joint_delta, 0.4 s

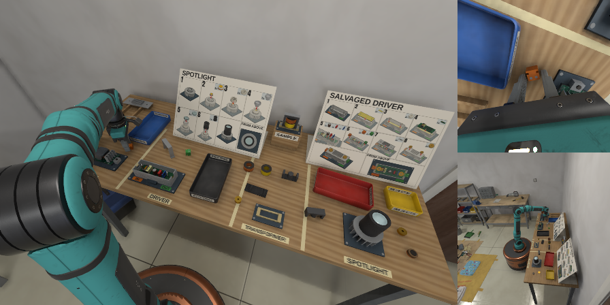R joints -56 7 104 0 68 -84, 418 541 19, 0 0 -100, -63 -77 0, 31. Base. Camera 158 -193 674, 56 40 -73, 60 -80 2

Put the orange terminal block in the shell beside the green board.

R499493494497511507469 B500500500
